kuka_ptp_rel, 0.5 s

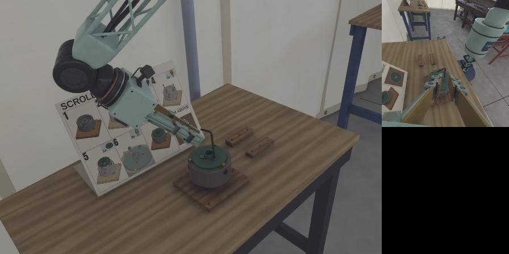R joints 47 54 77 -16 89 -19, 455 -590 1071, -63 27 -73, 38 92 2, 22. Torso joints 223. Camera 922 -4 1597, -52 -65 -56, -75 66 -8

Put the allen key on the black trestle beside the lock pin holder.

PTP_REL {A1 -0.67, A2 1.70, A3 -0.71, A4 -1.56, A5 1.19, A6 -2.60}
